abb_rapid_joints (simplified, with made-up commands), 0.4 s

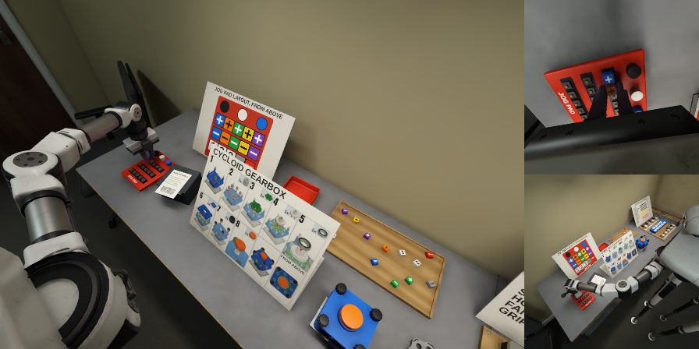R joints -86 95 108 60 76 78 -61, 595 553 44, 0 -1 -100, 100 0 0, 17. Torso joints 684. Base. Camera 341 -230 727, 53 42 -74, 64 -77 2
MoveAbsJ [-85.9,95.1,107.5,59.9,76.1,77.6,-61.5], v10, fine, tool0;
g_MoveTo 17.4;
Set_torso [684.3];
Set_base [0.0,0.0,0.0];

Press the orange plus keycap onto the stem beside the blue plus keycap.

MoveAbsJ [-85.5,94.0,108.1,58.9,76.6,76.8,-61.2], v20, fine, tool0;
g_MoveTo 9.4;
Set_base [-0.2,0.0,0.0];
